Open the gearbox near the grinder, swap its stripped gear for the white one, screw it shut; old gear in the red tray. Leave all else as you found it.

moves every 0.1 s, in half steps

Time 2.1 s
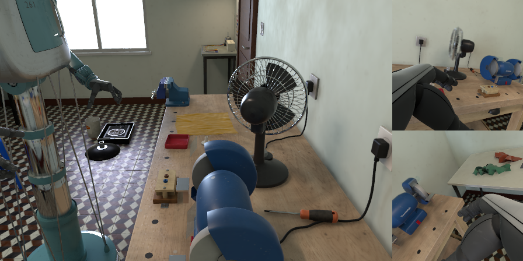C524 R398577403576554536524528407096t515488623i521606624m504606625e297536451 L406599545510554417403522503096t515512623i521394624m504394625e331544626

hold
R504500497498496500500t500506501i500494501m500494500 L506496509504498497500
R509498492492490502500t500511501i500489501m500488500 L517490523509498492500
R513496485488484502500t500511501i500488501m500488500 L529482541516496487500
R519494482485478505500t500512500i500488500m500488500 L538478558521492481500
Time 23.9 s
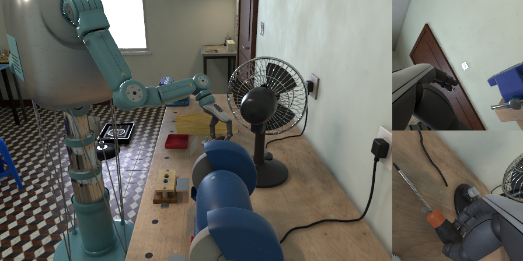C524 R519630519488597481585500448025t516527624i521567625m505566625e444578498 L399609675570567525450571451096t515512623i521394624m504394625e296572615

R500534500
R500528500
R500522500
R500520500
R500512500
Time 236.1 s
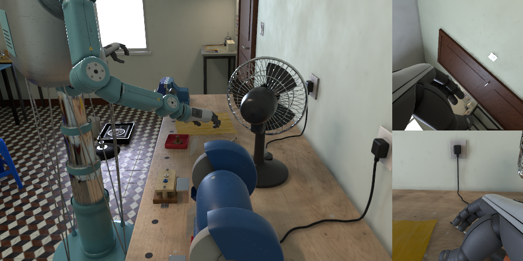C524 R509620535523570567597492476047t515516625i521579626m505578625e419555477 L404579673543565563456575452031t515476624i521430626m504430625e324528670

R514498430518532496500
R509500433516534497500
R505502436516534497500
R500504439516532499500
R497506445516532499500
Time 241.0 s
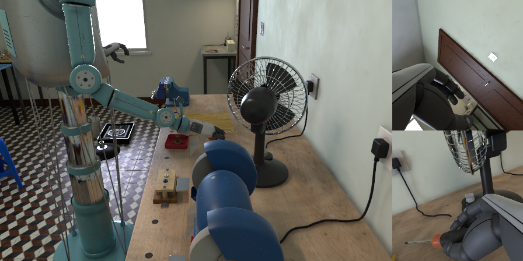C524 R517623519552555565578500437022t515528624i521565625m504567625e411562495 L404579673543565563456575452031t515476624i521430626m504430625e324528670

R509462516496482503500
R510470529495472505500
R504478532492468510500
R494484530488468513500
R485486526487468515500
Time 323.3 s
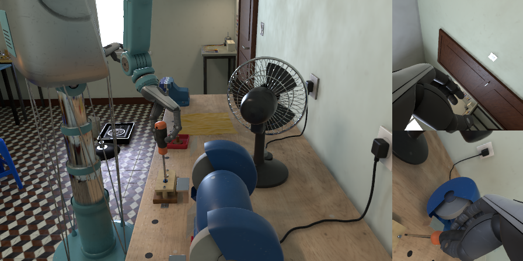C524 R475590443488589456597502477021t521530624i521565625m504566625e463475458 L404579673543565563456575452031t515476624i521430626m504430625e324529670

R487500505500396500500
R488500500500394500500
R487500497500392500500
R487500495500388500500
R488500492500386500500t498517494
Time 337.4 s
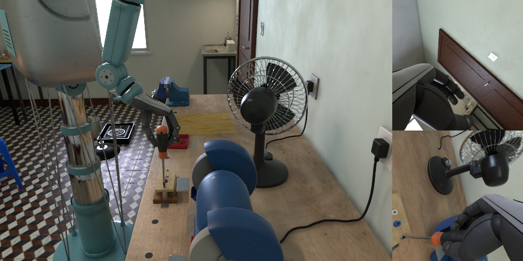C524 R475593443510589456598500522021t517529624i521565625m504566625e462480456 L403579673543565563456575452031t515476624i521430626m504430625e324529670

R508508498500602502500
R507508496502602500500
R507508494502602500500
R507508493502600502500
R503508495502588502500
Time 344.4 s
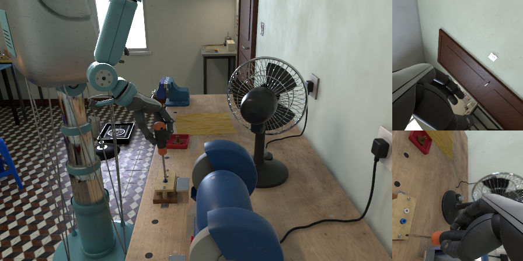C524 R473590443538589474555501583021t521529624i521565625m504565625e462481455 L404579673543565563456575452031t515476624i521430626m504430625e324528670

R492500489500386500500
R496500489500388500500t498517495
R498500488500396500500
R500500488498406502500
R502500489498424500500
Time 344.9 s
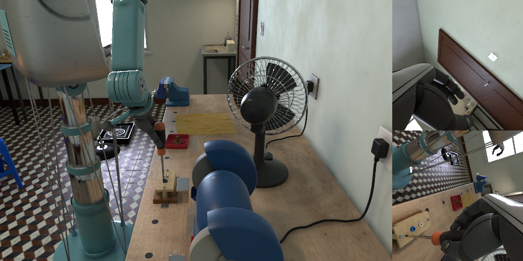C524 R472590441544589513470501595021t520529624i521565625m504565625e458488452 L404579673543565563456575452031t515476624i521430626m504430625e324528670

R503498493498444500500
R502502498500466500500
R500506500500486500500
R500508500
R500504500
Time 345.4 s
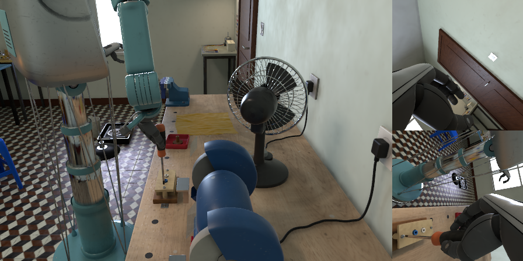C524 R472591441539589524444502583021t520529624i521565625m504565625e457492451 L404579673543565563456575452031t515476624i521430626m504430625e324528670

hold
hold
R500502500
R500508500498500500500
R500514502
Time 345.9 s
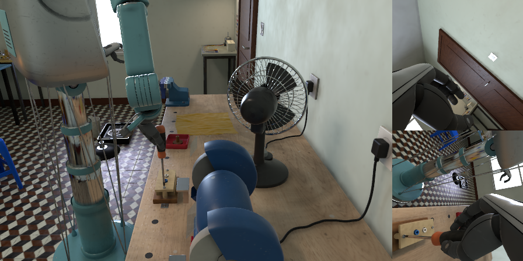C524 R472593441539589523445502583021t520529624i521565625m504565625e456492451 L404579673543565563456575452031t515476624i521430626m504430625e324528670

R500514502498502500500
R498510500500508500500
R498504500500518500500
R497504505500538500500
R498504509500560500500
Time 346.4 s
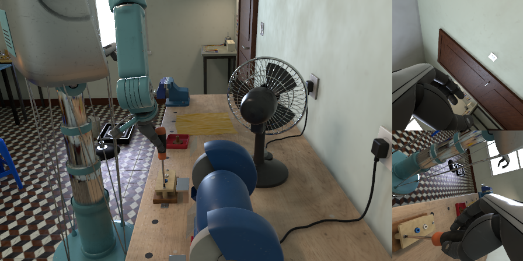C524 R472594441542589517458502591021t518529624i521564625m504566625e456492451 L404579673543565563456575452031t515476624i521430626m504430625e324528670

R498504509500582500500
R498504511500596500500
R500504510500600500500
R504502509500602500500
R506504509500602502500
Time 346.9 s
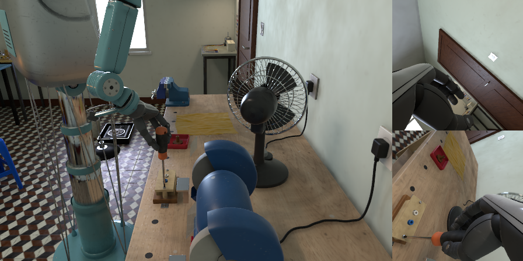C524 R473594443541589480540502592021t518529624i521564625m504566625e460485453 L403579673543565563456575452031t515476624i521430626m504430625e324528670

R506504507500602502500e513484512
R507502507500602500500e510486510
R509504504500602500500e508488509
R513504502500602500500e506492507
R510502500500602500500
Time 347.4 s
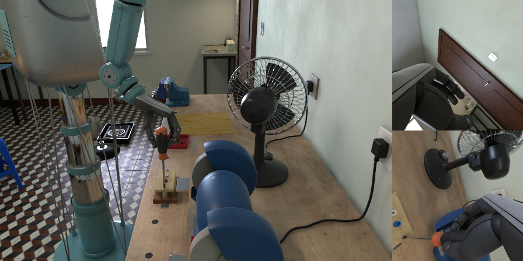C524 R474594443504589455599502512021t517529624i521564625m504566625e462481456 L403579673543565563456575452031t515476624i521430626m504430625e324529670

R510502498500602500500
R511504496502600500500
R511502494502600500500
R509502494500600502500
R505504495500588502500
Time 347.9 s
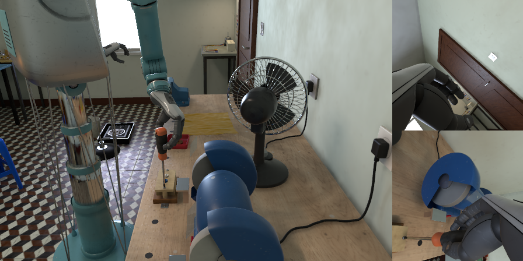C524 R476594443469589468575502434021t517529624i521564625m504566625e462481456 L404579673543565563456575452031t515476624i521430626m504430625e324528670

R503500495500568500500
R501490496500540500500t503518495
R502480498500510500500
R500476500500478500500
R497482505498452500500
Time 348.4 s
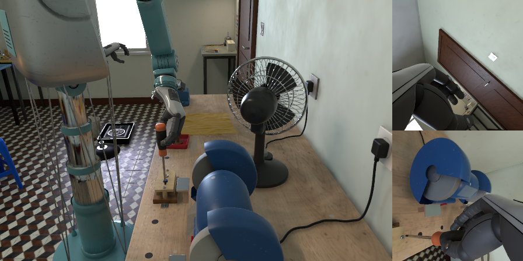C524 R476591443463589475560502420021t519529624i521564625m504566625e462479456 L404579673542565563456575452031t515476624i521430626m504430625e324528670

R493492506498424500500
R491498506500404500500
R489500506500396500500e506492507
R487500507500396500500e505500505
R487500505500396500500t500518494e502504500
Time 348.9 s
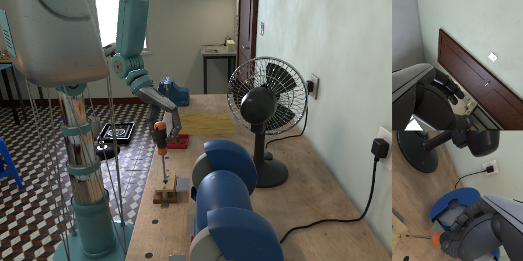C524 R475590443492589455599502487021t520529624i521565625m504566625e463476458 L404579673543565563456575452031t515476624i521430626m504430625e324528670

R488500500502394500500e497512495
R487500497502392500500e494518491
R487500495500390500500e496522493
R488500492500388500500
R492500489500386500500
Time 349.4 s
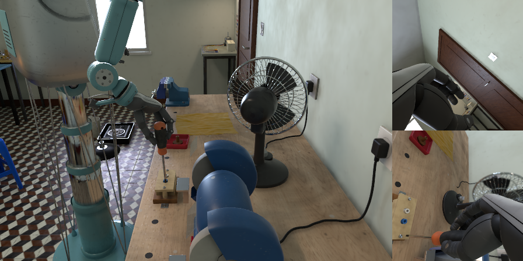C524 R473590443537589474555502583021t520529624i521565625m504566625e462481456 L404579673543565563456575452031t515476624i521430626m504430625e324528670

R494500489500386500500
R494500489500388500500
R496500489498396502500
R500500488498406502500t499518494
R502498489500424500500
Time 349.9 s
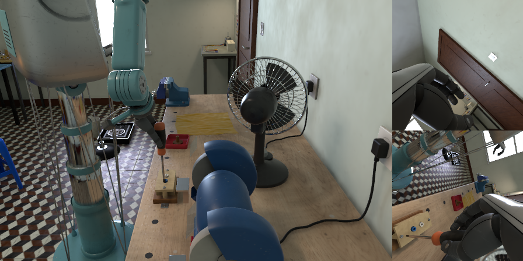C524 R472590441542589515463502593021t519529624i521565625m504566625e459488453 L404579673543565563456575452031t515476624i521430626m504430625e324528670

R503498493500444500500
R502502498498466500500
R500508500
R500508500500498500500
hold
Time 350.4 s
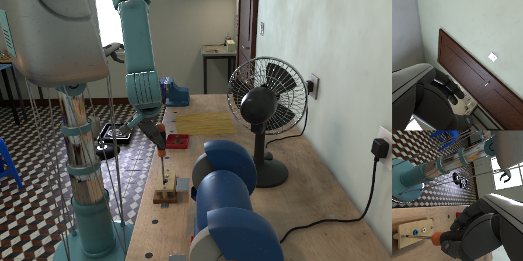C524 R472591441538589523445502583021t519529624i521565625m504566625e457491451 L404579673543565563456575452031t515476624i521430626m504430625e324528670

hold
hold
R498504500
R498510500
R500514500
R500514500500502498500
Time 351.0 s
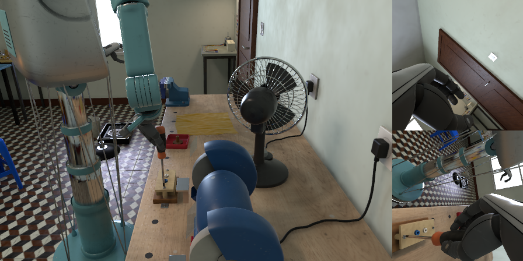C524 R472593441538589523445502583021t519529624i521565625m504566625e456493451 L404579673543565563456575452031t515476624i521430626m504430625e324528670

R500510502500508498500
R498504502500516500500
R497504505500538502500
R497504507500562500500
R498504509500582500500
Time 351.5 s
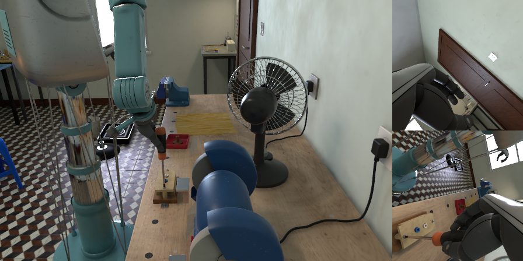C524 R472594442544589512470502595021t518529624i521564625m504566625e457491451 L404579673543565563456575452031t515476624i521430626m504430625e324528670

R500504512500594500500
R502504512498600500500
R504504509498602502500
R504504507500604502500
R506504507500604500500
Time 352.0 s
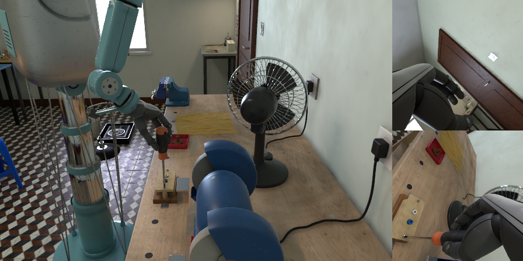C524 R473594443536589473557503582021t517529624i521564625m504566625e461484454 L404579673543565563456575452031t515476624i521430626m504430625e324529670

R507504507500602500500
R509504504500602500500
R511504502500602500500
R510504500500602502500
R510504498502602502500e505496505
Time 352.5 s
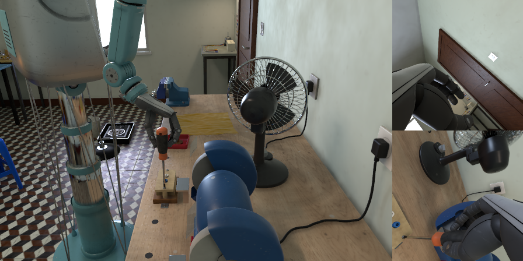C524 R475594443499589455600502503021t517529624i521564625m504566625e462480456 L404579673543565563456575452031t515476624i521430626m504430625e324529670

R509502496502602500500e505502505
R509504494500602500500t503518494i500489497
R509504494500600502500
R505504495502588502500
R501502496502570502500
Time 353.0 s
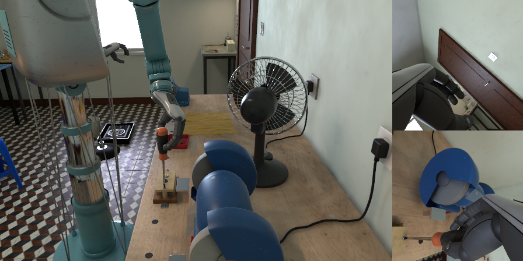C524 R476594442465590473565502424021t518529624i521565625m504566625e462482456 L404579673543565563456575452031t515476624i521430626m504430625e324529670

R500490498500540500500
R498480500500510500500
R496478501498480500500
R497484505498454500500
R493492507500424500500
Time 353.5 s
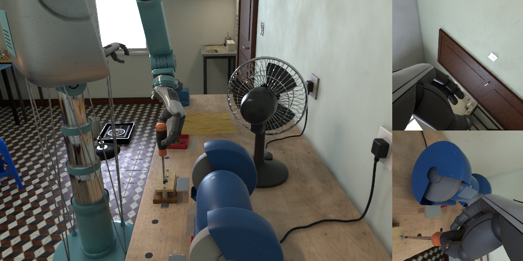C524 R476591443463589475560502420021t519530624i521565625m504566625e463478457 L404579673543565563456575452031t515476624i521430626m504430625e324529670

R491496508500404500500
R487498509500396502500
R487500507500396500500
R486500503500396500500
R488500500500394500500e502514500
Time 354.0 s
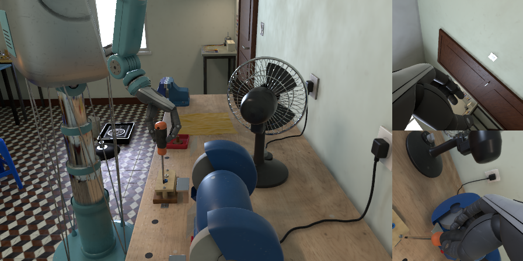C524 R474590443496589455600502496021t519530624i521565625m504566625e463476457 L404579673543565563456575452031t515476624i521430626m504430625e324529670

R489500498500392500500
R489500494500390502500
R488500492500388500500
R489500488500386500500
R491500487500386500500
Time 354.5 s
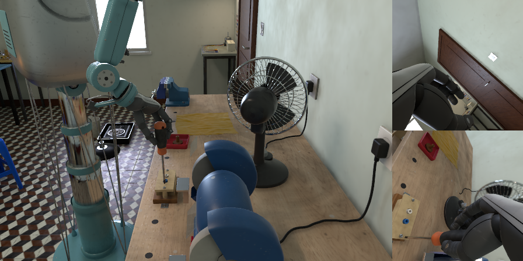C524 R473590443539589477546503589021t519530624i521565625m504566625e461482455 L404579673543565563456575452031t515476624i521430626m504430625e324529671

R496500489500388502500
R498500488500396502500
R500500488500406500500
R500500490500424500500
R500500492498444500500
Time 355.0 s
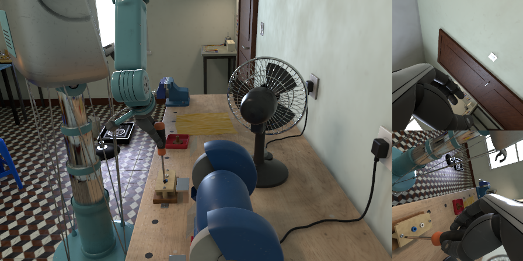C524 R472590441543589514464503593021t519530624i521565625m504566625e458489452 L404579673543565563456575452031t515476624i521430626m504430625e324529671

R501502496498466500500
R502506500500486500500
R500506502
hold
R500500500
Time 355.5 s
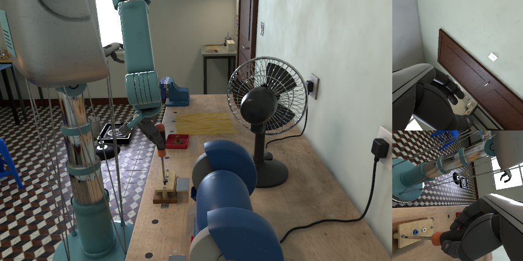C524 R472591441539589523445503583021t519530624i521565625m504566625e457491451 L404579673543565563456575452031t515476624i521430626m504430625e324529671

hold
hold
R500502500t499517494m500493497
R500508498502500502500
R500512498
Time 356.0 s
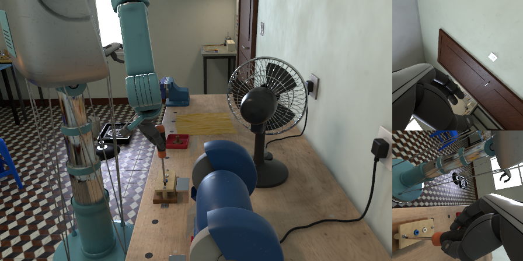C524 R472593440538589524445502583021t519529624i521565625m504566625e456492451 L404579673543565563456575452031t515476624i521430626m504430625e324529670

R500516500
R500512502500504500500
R500506502500510500500
R498504502500528500500
R497504507500552500500
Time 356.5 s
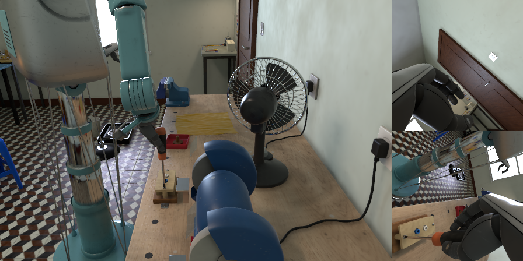C524 R472594441540589520453501588021t518529624i521564625m504566624e455494450 L404579673543565563456575452031t515476624i521430626m504430625e324529671

R498504509500574500500
R498502511500592500500
R500502510500600500500
R502504508498602500500t502518495m501494498
R504504507498602502500
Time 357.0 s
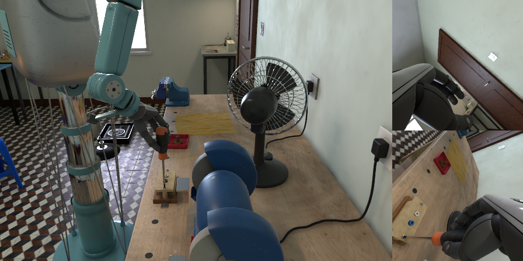C524 R473594443541589480541501591021t518529624i521564625m504566625e459487453 L404579673543565563456575452031t515476624i521430626m504430625e324529670

R504502507500602502500
R507504507500602500500
R509504504500602500500
R509504504500602500500
R511504502500602500500e507490507
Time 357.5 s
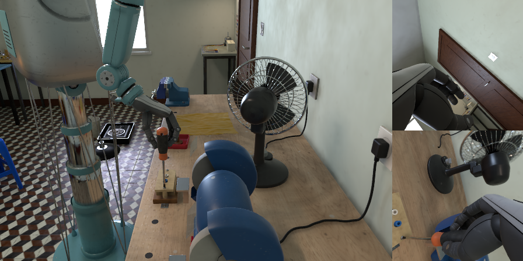C524 R475594443509589456598500520021t518529624i521564625m504566625e461481455 L404579673543565563456575452031t515476624i521430626m504430625e324529670

R508504498500604502500e507492507
R507504496500602502500e500500500
R507504496502602500500e500508500
R507504494500602500500e497510495
R505504495500594502500e494518493
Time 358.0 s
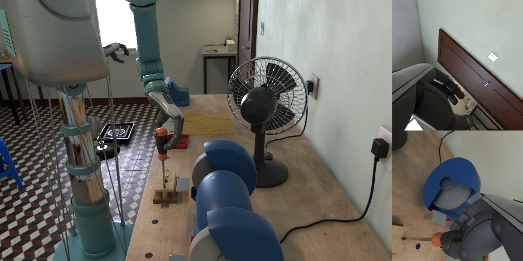C524 R476594443470589467575500433021t518529624i521564625m504566625e462481456 L404579673543565563456575452031t515476624i521430626m504430625e324528670

R503504495502578502500t504518495
R500496498502552502500
R498484500500524500500
R498478498498492500500
R496480503498464500500
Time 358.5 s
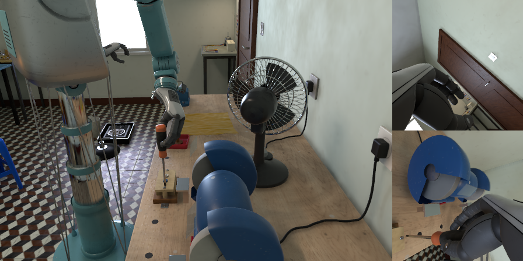C524 R476591442463589475557501418021t521529624i521565625m504566625e462480456 L404579673542565563456575452031t515476624i521430626m504430625e324529670

R495488507500434500500t499517494i499488496
R491494506500410500500
R489498506500400500500
R487500507500396500500
R487500505500396500500
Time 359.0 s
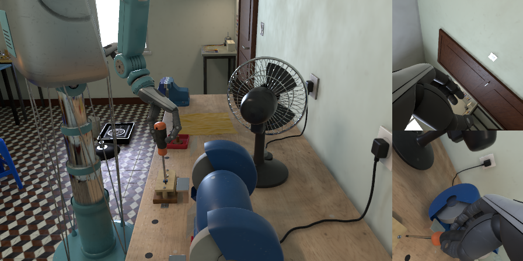C524 R474590443494589455599501489021t520529624i521565625m504566625e463476457 L404579673543565563456575452031t515476624i521430626m504430625e324529670

R488500502500394502500
R487500498500392502500e502514498
R489500494500390500500e502522498
R488502492500388500500
R490500490500388500500
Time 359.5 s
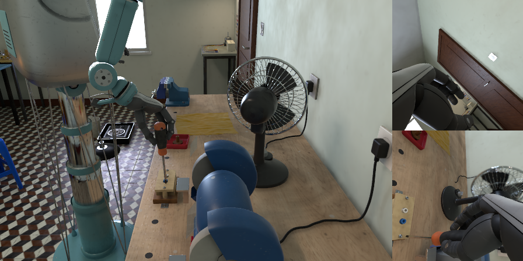C524 R473590443535589471562501579021t520529624i521565625m504566625e462481456 L404579673543565563456575452031t515476624i521430626m504430625e324529670

R492498489500388500500
R496500489500388500500
R498502488500390502500
R500500488500402502500t498517495
R500498490500416500500
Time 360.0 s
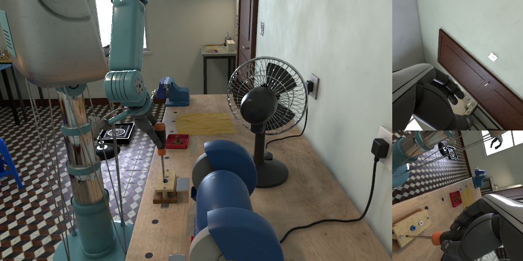C524 R472590441543589513469501595021t520529624i521565625m504566625e459488453 L404579673543565563456575452031t515476624i521430626m504430625e324529671

R500498492500436500500
R501502496498456500500
R502506498
R502508500500494500500
hold
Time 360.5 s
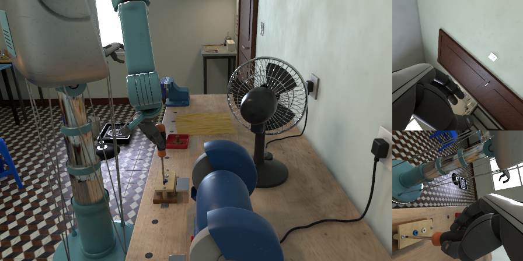C524 R472591440538589524444501583021t519529624i521564625m504566625e457492451 L404579673543565563456575452031t515476624i521430626m504430625e324529671

hold
hold
R498504502498502498500
R498510502
R498514500
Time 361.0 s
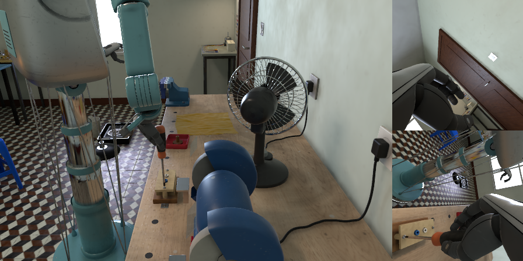C524 R472593441538589523445502584021t519529624i521564625m504566625e457492451 L404579673543565563456575452031t515476624i521430626m504430625e324529671

R500514500
R500510500500506500500
R498504502500516500500
R497504505500538500500
R498504509500562500500
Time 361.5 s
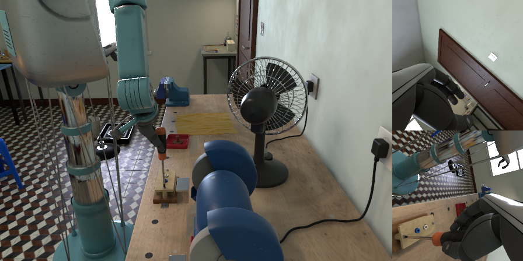C524 R472594441542589518457502590021t517529624i521564625m504566625e456492451 L404579673543565563456575452031t515476624i521430626m504430625e324529671

R498504509500582502500t502518494
R498504511500596502500
R502502510500602500500
R504502509498602500500
R506504509498602500500
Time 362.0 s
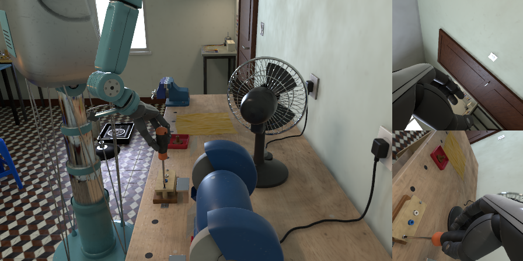C524 R473594443538589477548502588021t518529624i521564625m504566625e460486454 L404579673543565563456575452031t515476624i521430626m504430625e324529670

R506504507500602500500
R507504507500602500500
R509504504500602502500
R511502502500602502500
R510502500500602500500
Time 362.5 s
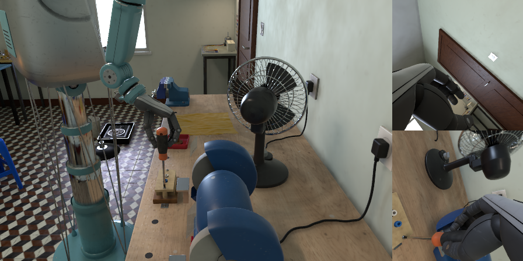C524 R474594443508589456598502522021t518529624i521564625m504566625e462481456 L404579673543565563456575452031t515476624i521430626m504430625e324529670

R510504498500602500500e505502505
R509504496500602500500
R509502494500602500500t504518494i500490497m500494498
R507502494502600500500
R505502493502588502500
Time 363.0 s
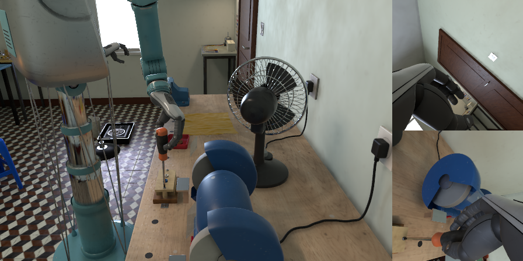C524 R476594443467590470570502429021t518529624i522564625m504566625e462481456 L404579673543565563456575452031t515476624i521430626m504430625e324529670

R503500495500570502500
R500490498500542500500
R498480500500512500500
R500476500498480500500
R497482505500452500500
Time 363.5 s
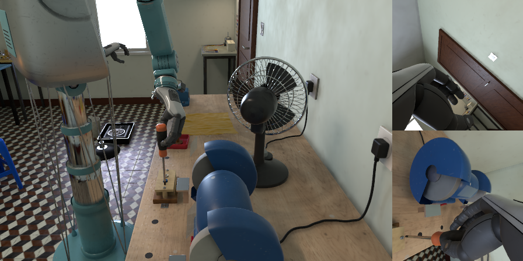C524 R476591442463589475560502420021t521529624i522565625m504566625e462479456 L404579673543565563456575452031t515476624i521430626m504430625e324529670

R493492507500424500500
R491498508500404500500
R489500506500396500500
R487500507500396500500
R487500505500396500500t499517495i499488497
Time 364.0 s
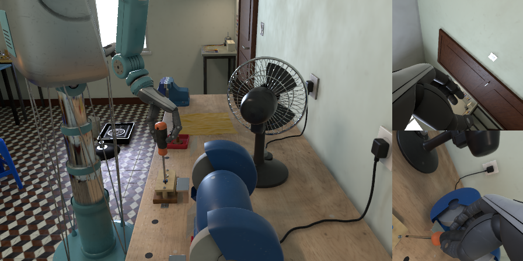C524 R475590443497589455600502497020t521529624i522565625m504566625e463476457 L404579673543565563456575452031t515476624i521430626m504430625e324529670

R486500501500394500500e504512501
R487500497500392500500e502518498
R487500495500390502500
R488500492500388500500
R490500490500386500500
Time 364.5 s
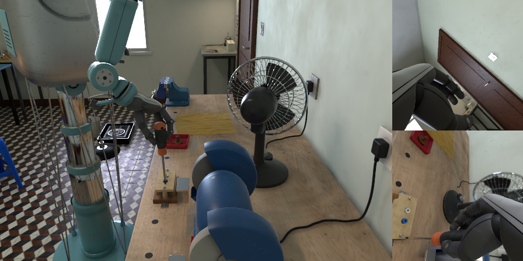C524 R473590443537589473555502583021t520529624i522565625m504566625e462480456 L404579673543565563456575452031t515476624i521430626m504430625e324528670

R494500489500386500500
R496500489500388502500
R496500489500396502500
R500500488500406500500
R500500490500424500500
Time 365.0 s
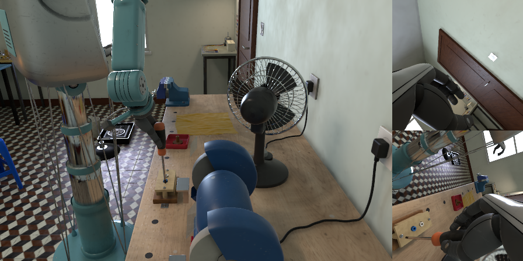C524 R472590441544589512470502595021t520529624i522565625m504566625e458488452 L404579673543565563456575452031t515476624i521430626m504430625e324528670

R501498494498444500500
R501502496498466500500
R502508500
hold
R500502500t498517495i499488496
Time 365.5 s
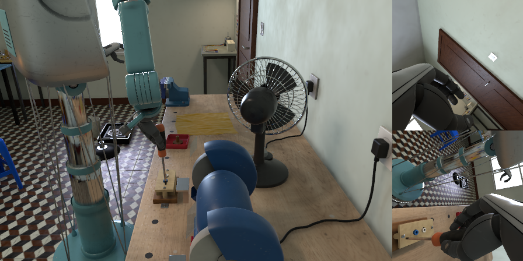C524 R472592441538589523445503583021t520529624i522565625m504566625e457491451 L404579673543565563456575452031t515476624i521430626m504430625e324528670

hold
hold
hold
R500500500500500502500
R500502500501500504500
